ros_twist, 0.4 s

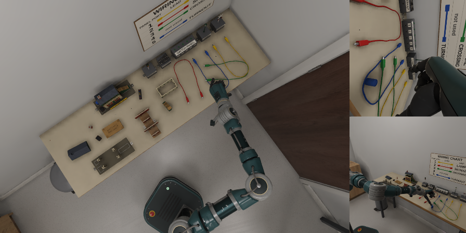R 222 -813 105, -11 -70 -71, 98 -18 3, 72, tips 15 -12 123, 15 106 124, 6 44 74, -10 40 66, -21 39 60. Base. Camera 276 -451 1277, 6 -9 -99, -84 -54 0

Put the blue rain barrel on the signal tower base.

twist: {linear: {x: 0.001, y: 0.002, z: -0.069}, angular: {x: 0.02, y: 0.01, z: -0.02}}
gripper: {position: 0.056}
thumb: {thumb_x: 0.001, thumb_y: 0.028, thumb_z: 0.003}
index: {index_x: -0.001, index_y: -0.031, index_z: 0.002}
middle: {middle_x: 0.000, middle_y: 0.000, middle_z: 0.000}
ring: {ring_x: 0.000, ring_y: 0.000, ring_z: 0.000}
little: {little_x: 0.000, little_y: 0.000, little_z: 0.000}
cmd_vel: {linear: {x: 0.000, y: 0.000}, angular: {z: 0.000}}
